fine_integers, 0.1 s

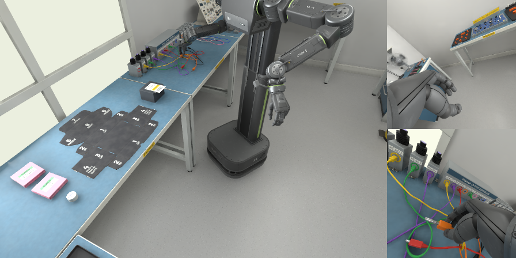R 222 -477 890, 9 2 -100, 12 -99 -1, 8, tips 12 29 104, 20 48 106, 5 50 105, -8 36 47, -18 35 42. L 360 559 1032, 8 -2 -100, -29 -96 0, 26, tips 13 -20 104, 20 -59 106, 5 -59 105, -8 -34 56, -18 -33 50. Base. Camera 1002 1028 1677, -36 -64 -68, -85 52 -4
22200,-47671,88965,-31209,-1863,-1417,791,1155,2878,10426,2035,4842,10589,481,5016,10494,-813,3577,4672,-1836,3468,4249,35976,55928,103184,30932,-4662,1358,2569,1269,-2026,10449,1968,-5857,10584,515,-5853,10537,-807,-3358,5565,-1789,-3286,5034,0,0,0

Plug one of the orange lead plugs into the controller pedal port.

22635,-51216,89124,-31386,1677,-1385,0,1554,4928,9627,1762,3623,10133,502,4119,10098,-821,3565,4673,-1786,3391,4327,35986,55925,103177,30932,-4661,1351,2569,1269,-2025,10449,1968,-5857,10584,515,-5853,10537,-807,-3358,5566,-1789,-3285,5034,9,29,1
